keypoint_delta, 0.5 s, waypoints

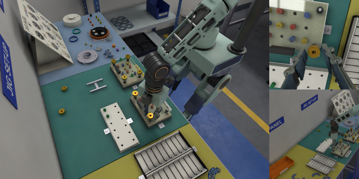R 69 669 422, 0 100 0, 77 0 -63, 36. Base. Camera 756, 0 77 64, 100 0 0

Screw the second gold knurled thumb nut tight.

R501500501490500443507501557 B500500500
